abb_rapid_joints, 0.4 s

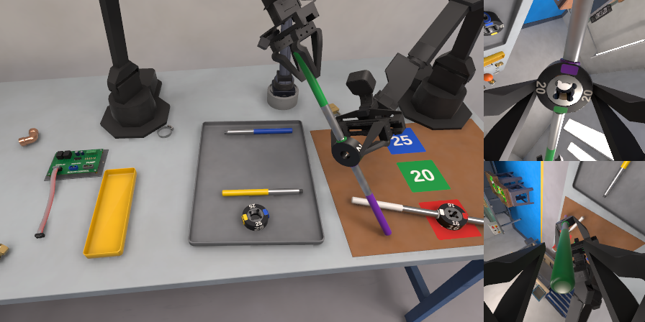R joints 63 10 68 -11 62 -55, 333 -7 320, 43 49 -75, -71 -33 -62, 48. L joints 55 13 126 20 -51 -45, 405 78 185, 77 -63 2, 53 66 53, 59. Camera 839 -132 647, -67 -1 -75, 2 100 -2
T_ROB_R: MoveAbsJ [63.1,10.4,67.8,-10.7,62.1,-55.4], vmax, fine, tool0;
T_ROB_R: g_MoveTo 47.8;
T_ROB_L: MoveAbsJ [54.6,12.8,125.9,19.9,-51.3,-45.4], vmax, fine, tool0;
T_ROB_L: g_MoveTo 59.4;

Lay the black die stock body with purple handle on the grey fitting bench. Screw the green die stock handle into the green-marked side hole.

T_ROB_R: MoveAbsJ [63.1,10.4,67.8,-10.3,62.8,-104.7], vmax, fine, tool0;
T_ROB_L: g_MoveTo 49.4;
